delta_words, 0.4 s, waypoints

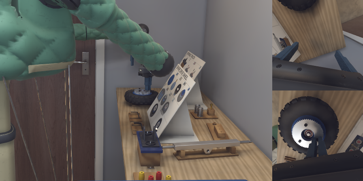R 83 498 2017, 0 100 0, 80 0 60, 7. L 41 409 2248, 0 100 0, -85 0 52, 110. Base. Camera 591, 1 25 97, 100 -3 0

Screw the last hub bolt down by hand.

R right 0 tipaway 0 open 15 L right 0 B500500500
